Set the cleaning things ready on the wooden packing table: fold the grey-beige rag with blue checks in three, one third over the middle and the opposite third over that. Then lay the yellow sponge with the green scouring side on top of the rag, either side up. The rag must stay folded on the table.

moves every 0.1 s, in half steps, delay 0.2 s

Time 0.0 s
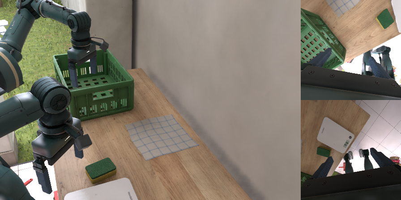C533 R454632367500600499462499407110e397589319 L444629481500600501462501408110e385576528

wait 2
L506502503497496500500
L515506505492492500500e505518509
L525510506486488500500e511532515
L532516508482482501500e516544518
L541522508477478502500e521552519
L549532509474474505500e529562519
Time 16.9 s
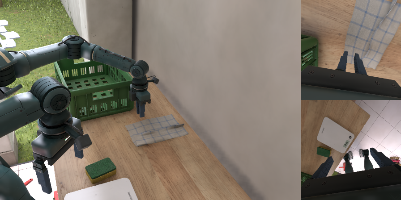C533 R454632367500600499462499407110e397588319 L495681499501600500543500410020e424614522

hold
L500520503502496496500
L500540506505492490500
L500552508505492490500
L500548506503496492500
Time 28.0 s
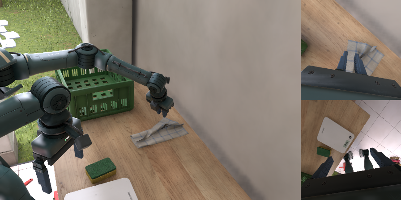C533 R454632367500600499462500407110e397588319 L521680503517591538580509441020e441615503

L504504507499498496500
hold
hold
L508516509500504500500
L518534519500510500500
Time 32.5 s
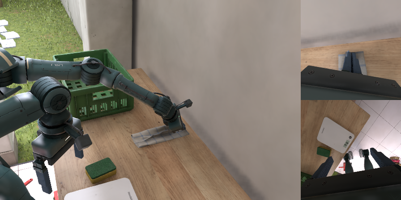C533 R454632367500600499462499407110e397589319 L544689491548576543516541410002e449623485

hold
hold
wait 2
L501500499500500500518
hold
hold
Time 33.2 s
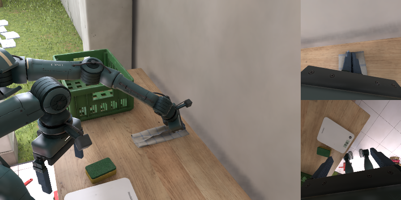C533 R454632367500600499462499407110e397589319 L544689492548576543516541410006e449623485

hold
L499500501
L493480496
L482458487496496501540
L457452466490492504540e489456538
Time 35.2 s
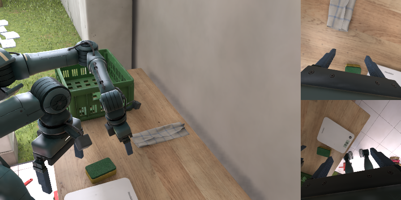C533 R454632367500600499462499407110e397589319 L482675441516597517547508412087e443611500

L426510441484488509500
L445508456488490508500
L470506476
L489504491
hold
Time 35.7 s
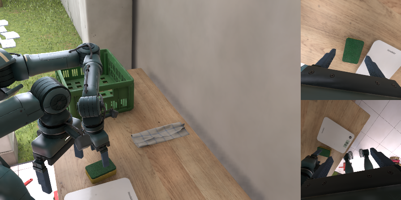C533 R454632367500600499462499407110e397589319 L463677426508600506557500418087e445612496

hold
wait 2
L506522497497500500495
L510544496
L510554496
L507550499
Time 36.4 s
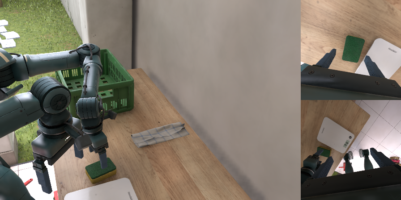C533 R454632367500600499462499407110e397589319 L464678425508600505557500418081e445613496

L504540499
L503530500
L500516500
hold
L500500500
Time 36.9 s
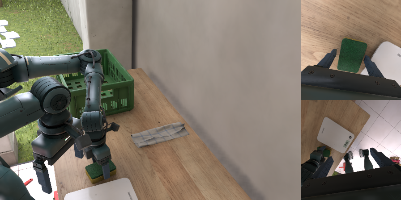C533 R454632367500600499462499407110e397589319 L465690425507600505557500418082e446618494

L501500501500500500472
hold
hold
hold
hold
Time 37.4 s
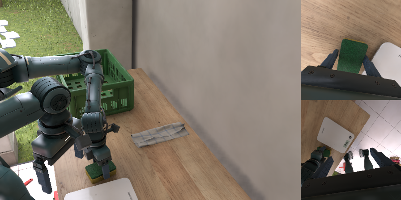C533 R454632367500600499462499407110e397589319 L465691425508600504557499418063e446619494

L500500500500500500497
hold
hold
L500478500
L500476500
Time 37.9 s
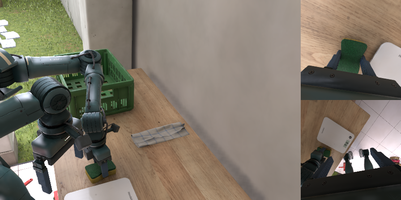C533 R454632367500600499462499407110e397589319 L465691425508600504557499418053e446619494

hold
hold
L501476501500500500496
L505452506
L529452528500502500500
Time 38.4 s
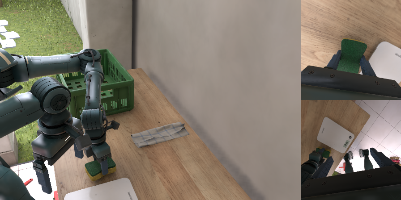C533 R454632367500600499462499407110e397589319 L465688425507600505557499418053e446617495

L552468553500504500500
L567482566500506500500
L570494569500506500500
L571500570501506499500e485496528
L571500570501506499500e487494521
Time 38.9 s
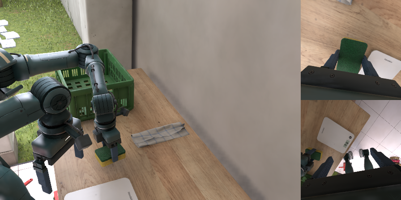C533 R454632367500600499462499407110e397589319 L475678435507600504555499416063e442614502

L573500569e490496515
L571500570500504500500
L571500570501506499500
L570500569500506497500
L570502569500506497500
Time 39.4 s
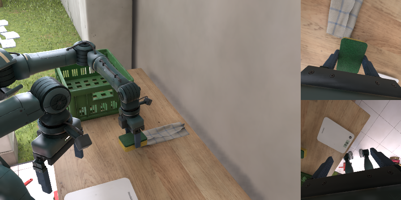C533 R454632367500600499462499407110e397589319 L495678456507600504550500413059e439614507

L571500570501506499500
L573500569501506499500
L571504567501508499500
L563524561e522508463
L552544550
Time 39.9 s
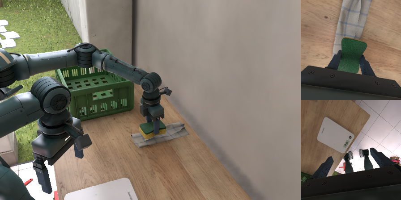C533 R454632367500600499462499407110e397589319 L512678473508600504546500411050e441615504

L532552528
L511550509
L501530499
hold
hold
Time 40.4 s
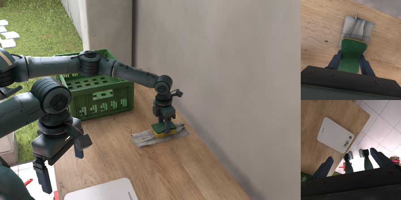C533 R454632367500600499462499407110e397589319 L522689484508600504543500410050e445621495

hold
L500500500500500500535
hold
hold
hold
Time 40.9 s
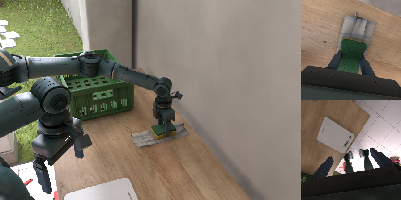C533 R454632367500600499462499407110e397589319 L523690484508600504543500410060e445621495

hold
hold
L500496500
L499474499
L496448498
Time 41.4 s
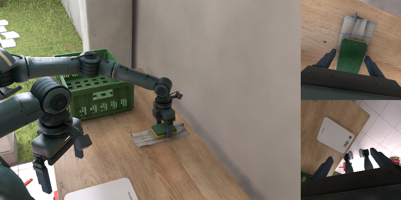C533 R454632367500600499462499407110e397589319 L523690484508600504543500410085e445620495

L484424498
L472414496
Re499500501 L446422493e466464557
L425436491e451468568
L411448490
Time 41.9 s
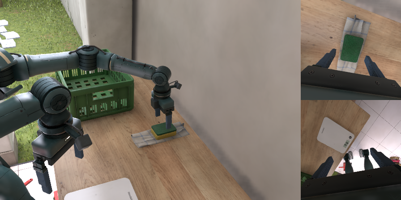C533 R454632367500600499462499407110e397589319 L519675483508600504544500410085e443615501

L411456490
L425468491500502503500
L446476493
L472488496
hold
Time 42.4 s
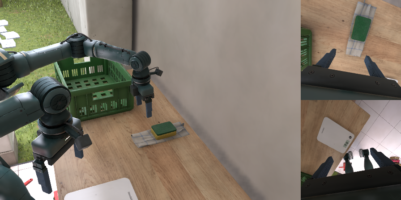C533 R454632367500600499462499407110e397589319 L498661480508600504543500410085e428610518

hold
hold
hold
hold
hold
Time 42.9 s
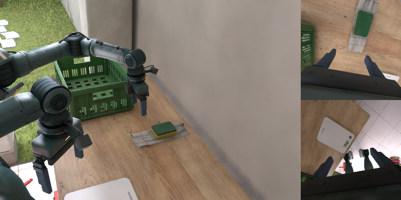C533 R454632367500600499462499407110e397589319 L495660480508600504543500410085e428610518

hold
hold
hold
hold
hold
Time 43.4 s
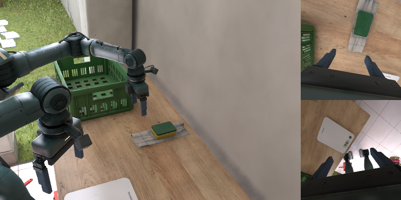C533 R454632367500600499462499407110e397589319 L495660480508600504543500410085e428610518

hold
hold
hold
hold
hold
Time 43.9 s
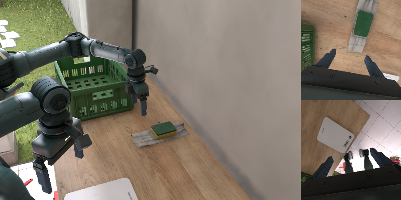C533 R454632367500600499462499407110e397589319 L495660480508600504543500410085e428610518

done
